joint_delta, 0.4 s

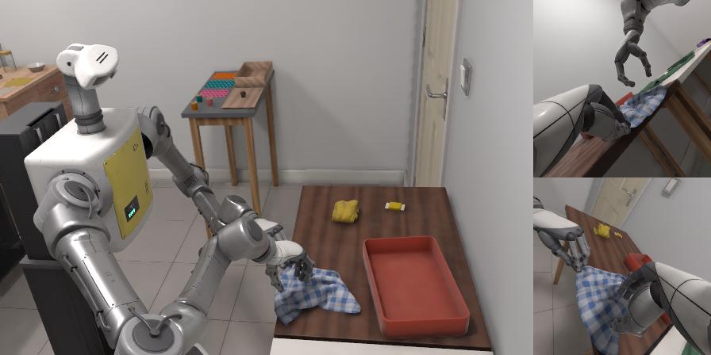R joints 54 59 -72 137 33 -58 55, 517 -82 858, 7 6 -100, 72 69 9, 44, tips 14 21 134, 25 81 135, 7 80 135, -11 81 131. L joints 2 40 -50 125 -31 -24 58, 478 66 793, 53 -41 -74, -58 46 -67, 0, tips 18 -47 135, 23 -56 136, 6 -53 136, -11 -51 132. Torso joints 650. Base. Camera 670 -1062 1681, -17 86 -47, 99 15 -8

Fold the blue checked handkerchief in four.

R500500500500500500500501t500500500m500500500 L559555462535568445503500t503479491i498515494m500506497r500500500 B500500500
